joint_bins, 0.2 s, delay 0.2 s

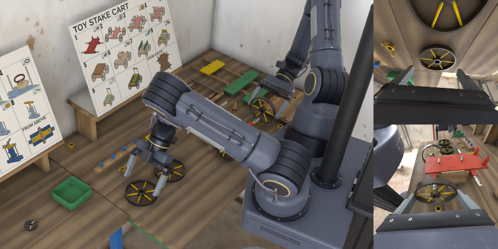R joints 55 38 -10 114 35 63 -170, 266 -315 885, 18 82 -55, 98 -21 1, 103. L joints 2 63 19 100 -84 71 -24, 472 188 849, 11 53 -84, -98 21 0, 110. Torso joints 575. Base. Camera -80 1102 1967, 32 -70 -64, -89 -46 6

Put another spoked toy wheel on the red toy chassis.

128 129 128 128 128 128 129 216 128 128 128 128 128 128 128 255 128 128 128 128
